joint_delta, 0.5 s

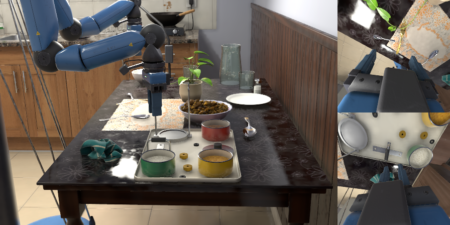R joints 24 -1 107 0 -106 -24, 396 -359 157, 0 0 -100, 0 -100 0, 26. L joints 16 18 96 0 -115 -16, 517 343 232, 0 0 -100, 0 -100 0, 94. Torso joints 788. Base. Camera 55 -1531 525, 30 91 -29, 95 -32 -3

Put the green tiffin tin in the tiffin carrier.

R499502497500501501500 L499502497500501501500 B510495500
